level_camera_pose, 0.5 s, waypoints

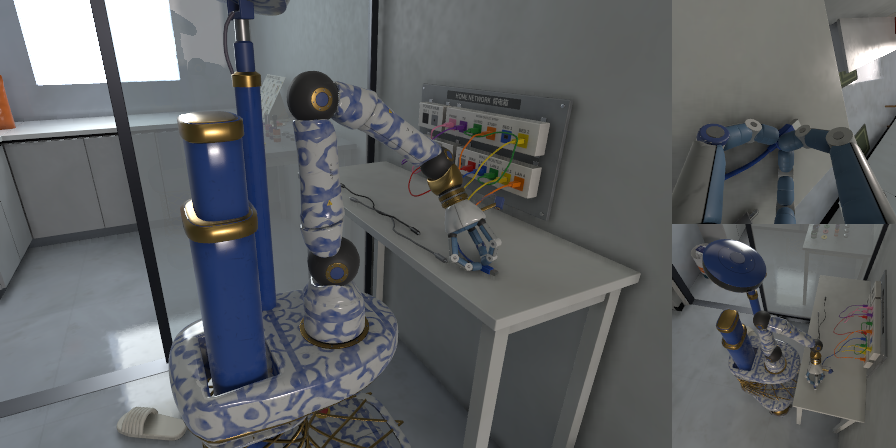R 318 433 784, 38 78 -49, -44 -31 -84, 7, tips 0 -15 132, 2 2 129, -13 10 132. Base. Camera 443, 0 39 92, 100 1 0
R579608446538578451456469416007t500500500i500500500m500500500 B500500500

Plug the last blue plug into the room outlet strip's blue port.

R579608446538578451456469416011t500498500i502501500m498501500
